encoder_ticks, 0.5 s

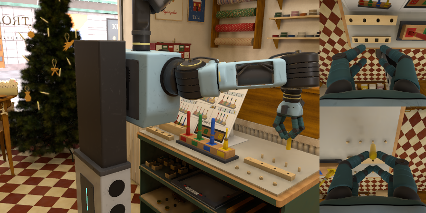R joints 105 56 -112 92 -82 80 -56, 511 -303 143, 1 0 -100, 1 -100 0, 11, tips 19 -13 130, 19 14 130, -19 7 128, -19 -6 128. L joints 117 77 -111 128 -82 90 -40, 371 281 195, 0 -1 -100, 0 -100 1, 30, tips 18 23 131, 19 -23 131, -19 -23 131, -19 23 131. Torso joints 689. Base. Camera -482 -801 481, 59 77 -23, 79 -61 1
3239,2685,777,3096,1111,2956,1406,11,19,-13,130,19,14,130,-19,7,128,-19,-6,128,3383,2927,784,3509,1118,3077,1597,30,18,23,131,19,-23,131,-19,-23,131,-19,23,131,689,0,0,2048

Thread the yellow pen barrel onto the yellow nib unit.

3325,2686,852,3161,1167,3092,1146,0,19,-8,128,19,4,127,-19,5,127,-19,-4,127,3382,2927,784,3509,1117,3077,1597,30,18,24,131,19,-23,131,-19,-22,131,-19,23,131,689,0,0,2048
